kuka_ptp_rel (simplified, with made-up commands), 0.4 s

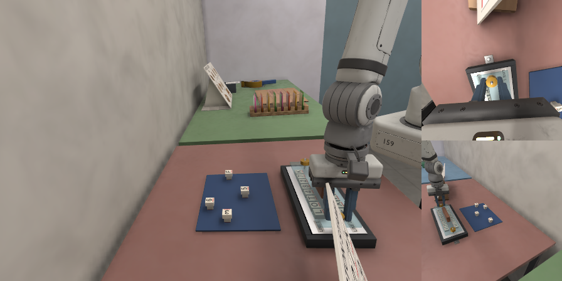R joints -12 34 128 0 19 132, 459 85 60, 0 0 -100, 87 -50 0, 25. Torso joints 540. Base. Camera 801 394 397, -27 -89 -37, -94 32 -9

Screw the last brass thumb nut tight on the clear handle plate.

PTP_REL {A1 -0.02, A2 0.03, A3 -0.01, A4 0.01, A5 -0.03, A6 26.98}
GRIP(39.7)
